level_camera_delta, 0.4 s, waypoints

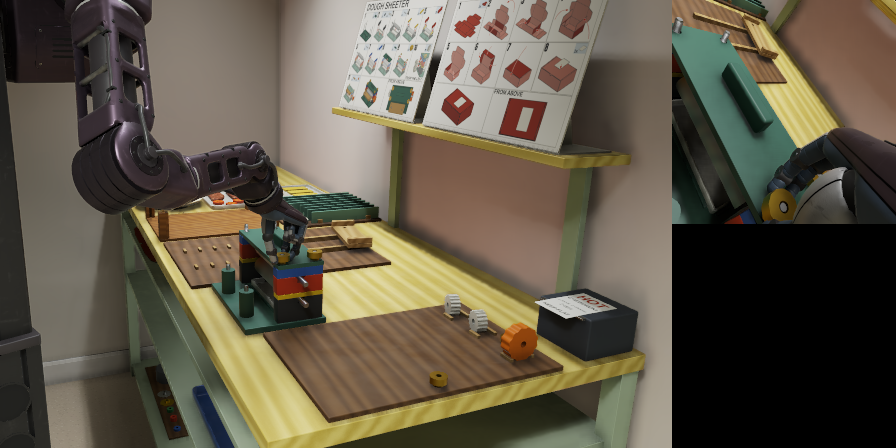R -87 349 1070, -1 100 1, 65 0 76, 19, tips 10 23 104, 20 53 105, 5 56 105, -9 35 47, -18 35 43. Base. Camera 486, 1 26 97, 100 -3 0

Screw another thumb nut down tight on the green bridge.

R500500499500500500510t500494500i500506500m500506500r500500500l500499501 B500500500
